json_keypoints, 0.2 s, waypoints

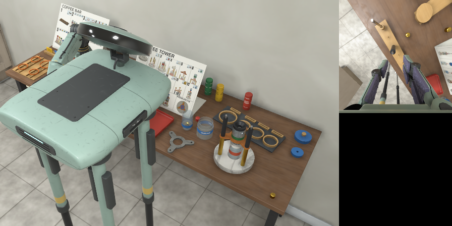R 409 471 199, 0 -2 -100, 87 -50 1, 38. Base. Camera -608 -697 1253, 63 40 -66, 55 -83 2
{"arm": {"points": [409.7, 472.7, 318.7, 384.1, 485.1, 198.5, 434.6, 456.2, 198.9]}, "base": [0.0, 0.0, 0.000]}

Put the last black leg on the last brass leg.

{"arm": {"points": [408.9, 482.4, 296.7, 383.4, 496.2, 176.7, 433.9, 467.4, 176.7]}}
